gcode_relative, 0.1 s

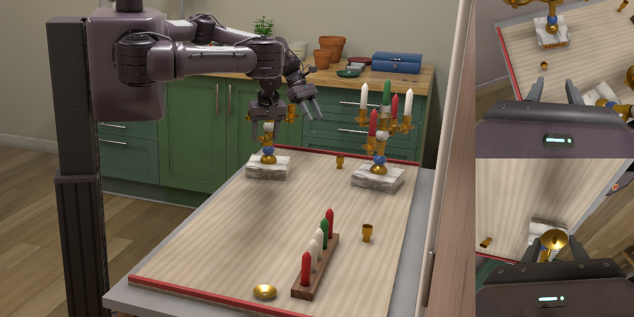R 458 146 182, -1 26 -97, -100 -3 0, 57. L 673 321 192, 35 -52 -78, -83 -56 0, 44. Base. Camera 101 -1523 729, 15 93 -34, 99 -16 1

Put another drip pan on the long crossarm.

T1 G91 G1 X0.0 Y0.0 Z0.0 A0.0 B0.0 C0.0 S66.7
